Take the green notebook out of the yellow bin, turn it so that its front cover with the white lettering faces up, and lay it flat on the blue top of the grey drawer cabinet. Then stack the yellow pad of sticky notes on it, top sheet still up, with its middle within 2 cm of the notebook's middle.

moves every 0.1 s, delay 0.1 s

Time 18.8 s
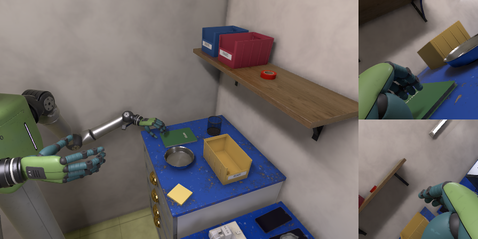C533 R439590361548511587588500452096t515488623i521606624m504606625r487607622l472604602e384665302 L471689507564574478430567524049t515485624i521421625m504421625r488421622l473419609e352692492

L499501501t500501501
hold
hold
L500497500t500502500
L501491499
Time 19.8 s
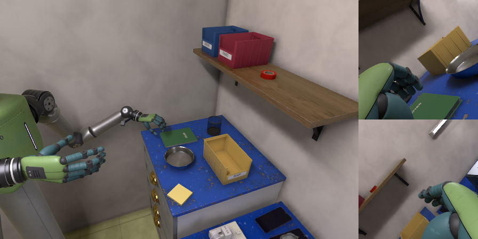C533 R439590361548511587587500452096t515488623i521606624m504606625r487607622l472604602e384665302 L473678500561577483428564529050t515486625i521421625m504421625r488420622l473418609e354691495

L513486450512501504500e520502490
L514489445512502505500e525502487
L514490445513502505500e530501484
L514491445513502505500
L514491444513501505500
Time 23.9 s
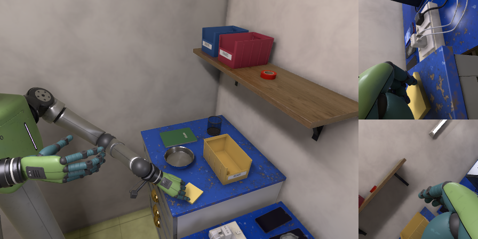C533 R438590361548511587588500452096t515488623i521606624m504606625r487607622l472604602e384665302 L501694407538581545422501563061t515506624i513403626m506456574r490460567l479461560e411671464

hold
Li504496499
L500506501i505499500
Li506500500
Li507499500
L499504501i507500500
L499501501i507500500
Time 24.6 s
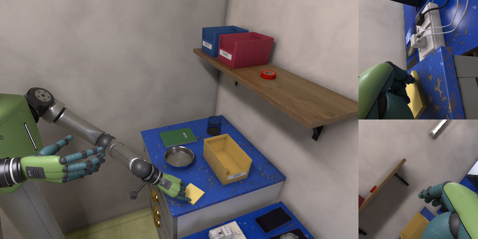C533 R438590361548511587588500452096t515488623i521606624m504606625r487607622l472604602e384665302 L501694407539581545422502563064t515506624i513399625m506456574r490460567l479461560e411671464

L499497500i507500499
L500490500i505498499
L503484500
L509481501i499499500
L515486501i496501501
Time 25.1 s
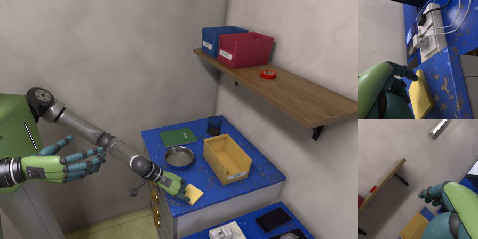C533 R439590361548511587588500452096t515488623i521606624m504606625r487607622l472604602e384665302 L502689407537581545422500563064t515507624i519398624m506456574r490460567l479461560e413669463

L522493501500501500500i496502501
L524501501
L521509502500501500500
L515514501
L508516500
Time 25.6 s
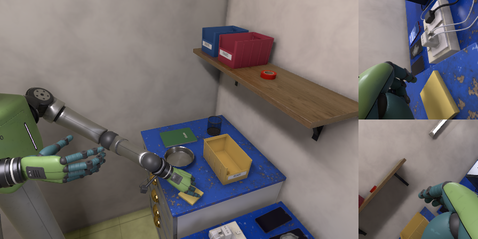C533 R439590361548511587587500452096t515488623i521606624m504606625r487607622l472604602e384665302 L513689408537581545423500564064t515507624i515399625m506456574r490460567l479461560e417664459

L503516499
L500514500
L500509500
L500505501
L500503500
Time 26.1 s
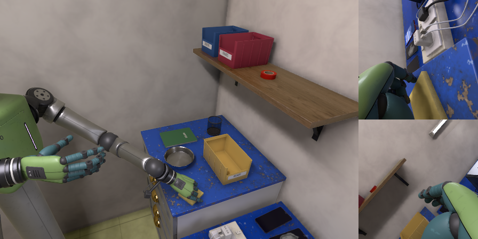C533 R439590361548511587588500452096t515488623i521606624m504606625r487607622l472604602e384665302 L514696407538581545423500564064t514507624i515400625m506456574r490460567l479461560e416665458

hold
hold
L500502501499500499500t502496501i500502500
L500501502t502493501i500505500
L500501502499500499500i500505500
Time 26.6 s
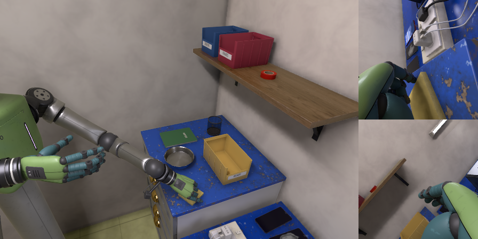C533 R439590361548511587588500452096t515488623i521606624m504606625r487607622l472604602e384665302 L514696407538581545423501564063t513507624i515401625m506456574r490460567l479461560e416665458

Li500504500
Lt502494500i500505500
hold
Lt502494500i500504500
L500502500t502496501i500501500
Lt503491501i501506500m500500499r500499499l500500499
